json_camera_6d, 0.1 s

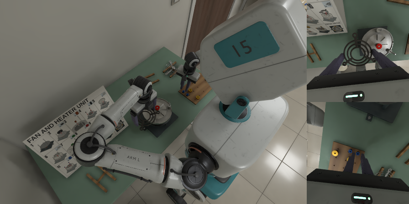R 201 -90 1148, 0 52 86, -82 -49 29, 24. L -43 70 904, 0 52 85, 68 -63 39, 113. Camera 1809, 0 -52 -85
{"right": {"position": [0.201, -0.090, 1.148], "rotation": [-0.568, 0.704, -0.427, -0.823, -0.486, 0.293], "gripper": 0.024}, "left": {"position": [-0.043, 0.070, 0.904], "rotation": [-0.738, -0.575, 0.353, 0.675, -0.628, 0.386], "gripper": 0.113}}

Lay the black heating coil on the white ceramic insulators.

{"right": {"position": [0.201, -0.090, 1.148], "rotation": [-0.568, 0.703, -0.428, -0.823, -0.486, 0.293], "gripper": 0.024}, "left": {"position": [-0.004, 0.030, 0.927], "rotation": [-0.720, -0.594, 0.359, 0.694, -0.617, 0.371], "gripper": 0.100}}
